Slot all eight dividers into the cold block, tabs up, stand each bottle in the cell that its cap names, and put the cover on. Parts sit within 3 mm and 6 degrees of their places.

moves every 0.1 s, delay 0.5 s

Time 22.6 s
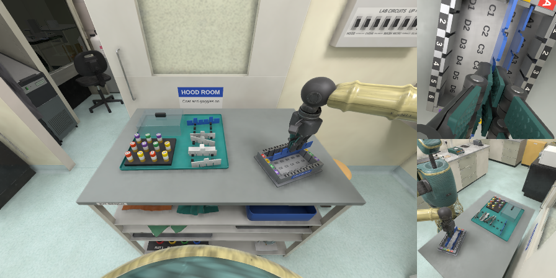C541 R590611359508600503467500594002e670538274 E511542

hold
R499500500
hold
hold
R499497499
R499494499
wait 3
R500508500
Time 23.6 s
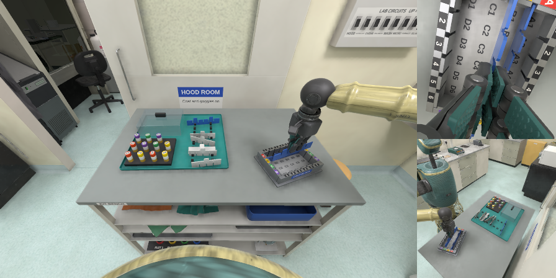C541 R590611359508600503467500594002e670538274 E511542

R499516500
R497517500
R496513499
R498511499500500501500
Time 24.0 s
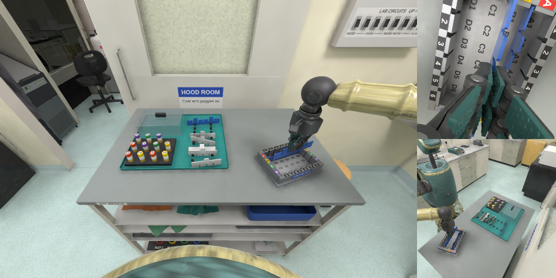C541 R590610359508600503467500594002e670538274 E511542

R500513500499500503500
R500515500498500505500
R501515501498500505500
R500512500499500504500
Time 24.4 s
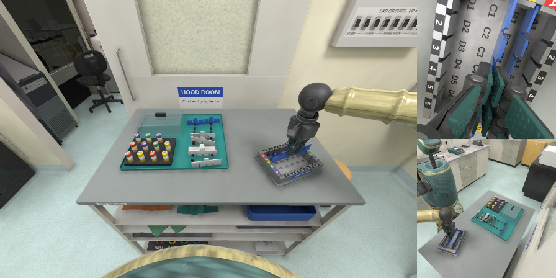C541 R589616359509600502467500594002e670540276 E511542

R500509500499500503500
hold
R500501500
hold
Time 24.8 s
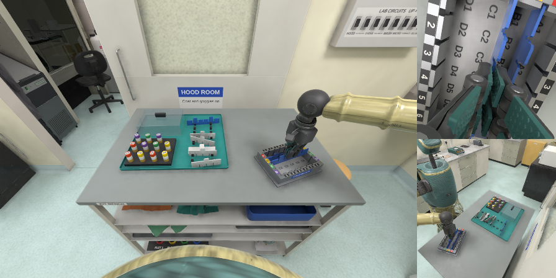C541 R590622359504600501467501594002e671544275 E511542

hold
R500500500500500500518
hold
hold
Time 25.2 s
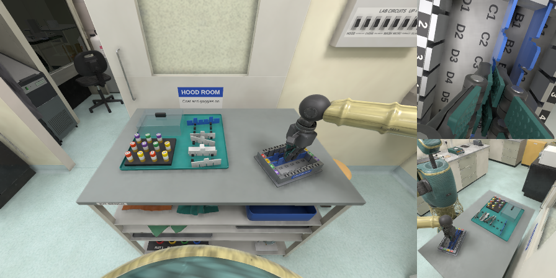C541 R590625359500600499467501594002e672545275 E511542

R499500500
R499495500
R499487500e501499498
R494479504
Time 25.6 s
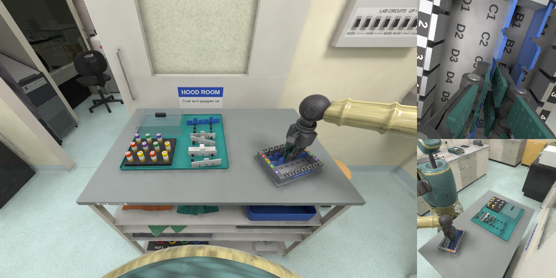C541 R590625359500600500467501594025e672545275 E511542

R485474512
R473477521500502500500
R462485528
R458492532500503500500
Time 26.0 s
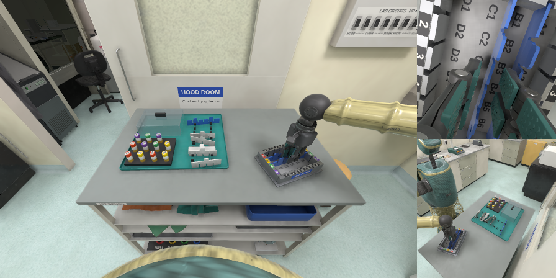C541 R590623359500600499467501594024e672545274 E511542

R458496533500503500500
R457498534501503500500e465495542
R457499534501503500500
R457499534
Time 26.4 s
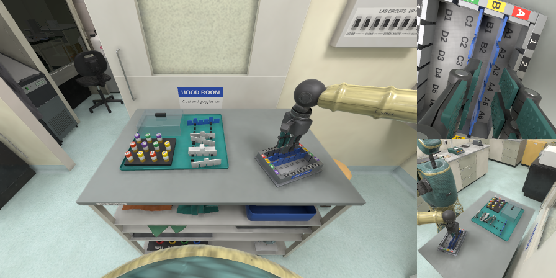C541 R579614368500600500468500595024e664539285 E511542

R457499533501502500500
R457500533501503500500
R457500534501503501500
R457500534501503501500
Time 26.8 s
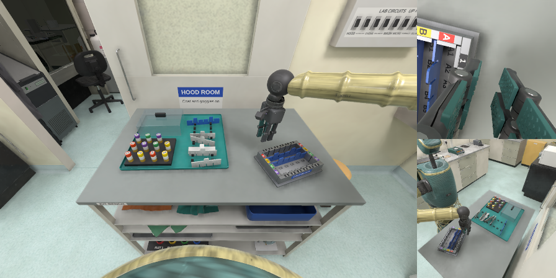C541 R561612382500600499473501596024e649535304 E511542

R457500533501503500500
R457499533501503500500
R457500534501502500500
R458501534501502500500
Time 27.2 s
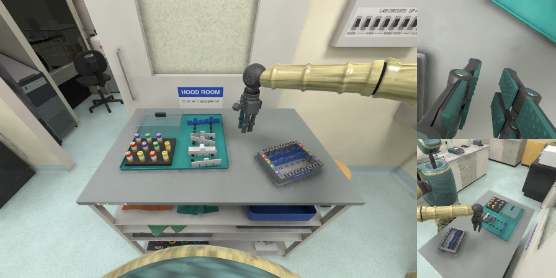C541 R542612397500600499476501597024e630534319 E511542

R458501534501503500500
R459502533501503501500
R460504531501503501500
R467507527501502500500
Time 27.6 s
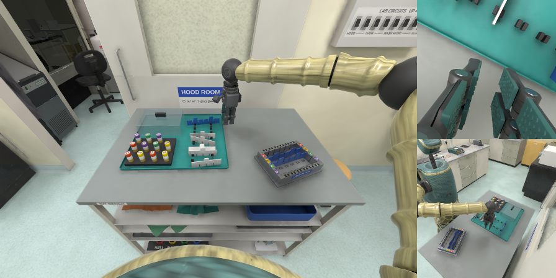C541 R523612412500600499480501598024e610536332 E511542

R473509522
R482509515501501500500
R492509508
R498507504
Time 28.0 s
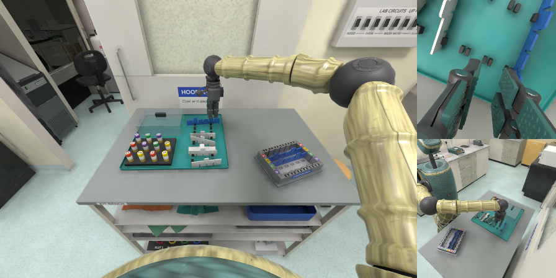C541 R505613426500600499485501599024e588540341 E511542

hold
R500500500
hold
hold
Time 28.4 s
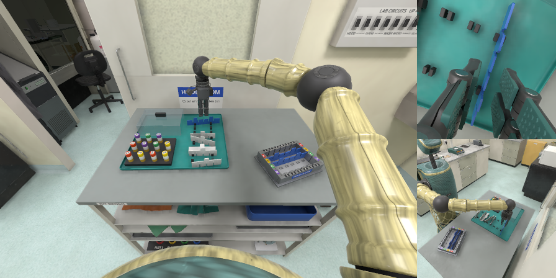C541 R497617433500600499486501599024e576545345 E511542

hold
hold
R501500500
hold
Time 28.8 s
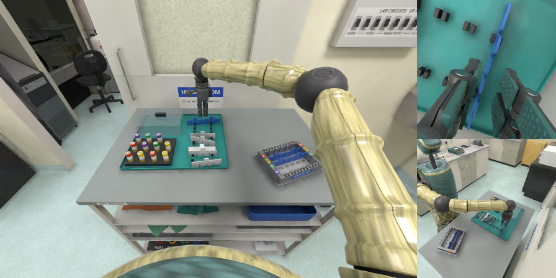C541 R496618434500600500486500599024e576546345 E511542

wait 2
R500506499500501500500
R500514499
R500520500
R500521500
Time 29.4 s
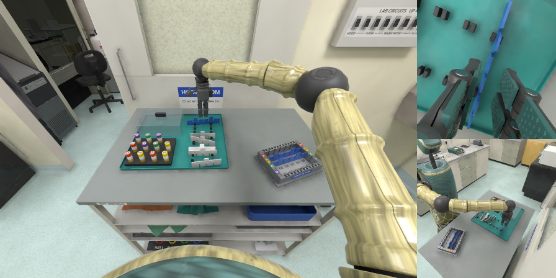C541 R497618434500600500486500599024e576546345 E511542

R500516499
R500509500
R500504500
hold
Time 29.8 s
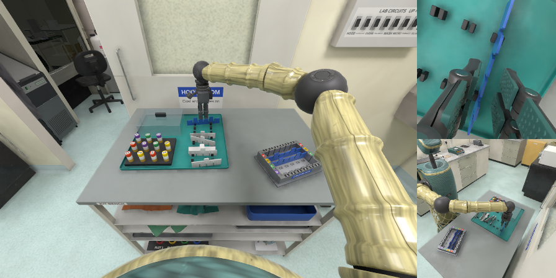C541 R497623434500600500487500599024e576548345 E511542

hold
hold
R500500499500500500476
hold
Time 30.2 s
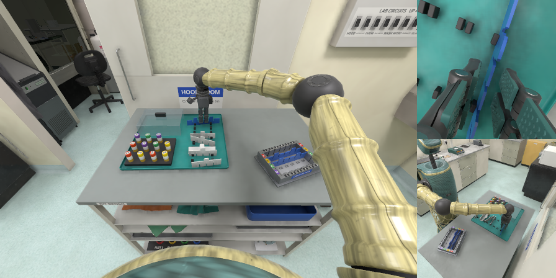C541 R497628434500600500487500599024e576551346 E511542

hold
R499499500
hold
hold
hold
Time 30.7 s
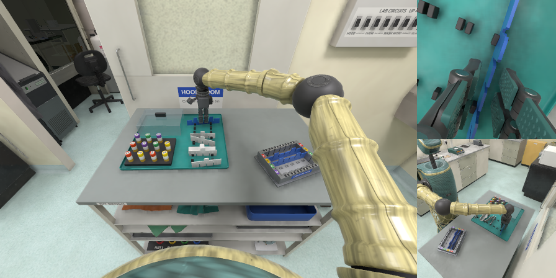C541 R497628433500600500487500599008e577551346 E511542

hold
R500491500
R501482498
R509471492
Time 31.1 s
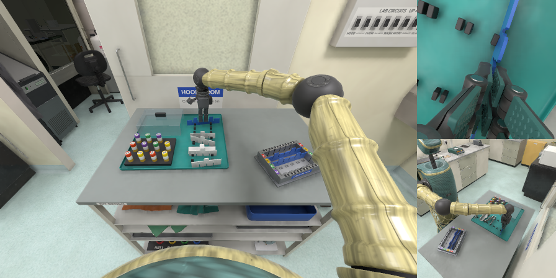C541 R497628434500600500487500599002e576551346 E511542

R519466483501499500500
R530471475500498500500
R536479470499497499500
R539486468499497499500
R540490466499498499500
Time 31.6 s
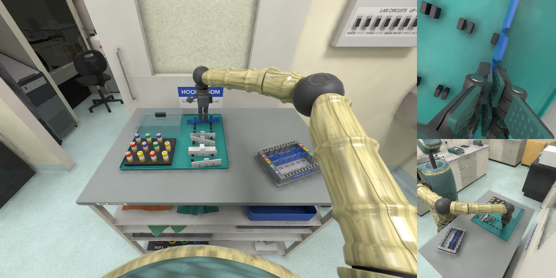C542 R498624433501600500487500599002e579547344 E511542

R541493465499498499500
R541495465499497499500
R541495466500497499500
R541495466500497499500
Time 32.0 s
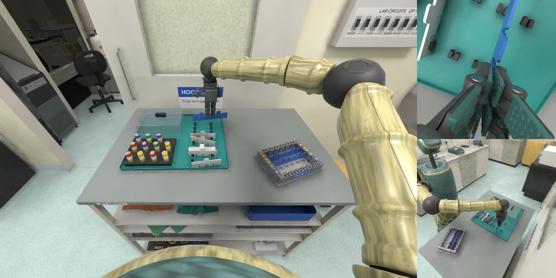C541 R511612422501600501484499599002e598537337 E511542

R541495465499497498500
R541496465499498498500
R541496466499498499500
R541496465499497499500
